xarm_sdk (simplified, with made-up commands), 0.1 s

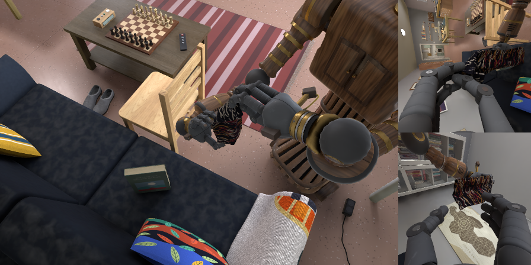R 633 -95 942, -7 70 71, 7 -70 71, 64, tips 0 -42 145, 23 40 147, 0 40 147, -23 40 147. L 627 -14 1182, 15 -89 -42, -8 42 -91, 0, tips 0 -14 137, 23 -8 142, 0 -26 147, -23 -12 143. Camera 909 250 1688, -27 -43 -86, -83 56 -2
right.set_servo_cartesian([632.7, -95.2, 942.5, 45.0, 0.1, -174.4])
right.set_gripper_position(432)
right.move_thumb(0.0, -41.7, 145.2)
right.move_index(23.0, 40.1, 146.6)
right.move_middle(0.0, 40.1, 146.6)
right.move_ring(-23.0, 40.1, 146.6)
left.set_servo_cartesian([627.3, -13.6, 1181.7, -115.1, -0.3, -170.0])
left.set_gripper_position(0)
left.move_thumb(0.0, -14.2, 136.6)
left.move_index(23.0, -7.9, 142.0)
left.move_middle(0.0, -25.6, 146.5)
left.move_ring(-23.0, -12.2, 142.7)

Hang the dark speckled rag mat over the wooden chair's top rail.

right.set_servo_cartesian([622.2, -66.2, 961.0, 45.0, 0.1, -175.4])
right.set_gripper_position(347)
right.move_thumb(0.0, -37.7, 145.2)
right.move_index(23.0, 30.1, 146.6)
right.move_middle(0.0, 30.1, 146.6)
right.move_ring(-23.0, 30.1, 146.6)
left.set_servo_cartesian([627.2, -13.3, 1181.7, -115.1, -0.3, -170.0])
left.move_thumb(0.0, -21.5, 130.4)
left.move_index(23.0, -8.5, 141.8)
left.move_middle(0.0, -9.3, 141.3)
left.move_ring(-23.0, -12.5, 142.7)
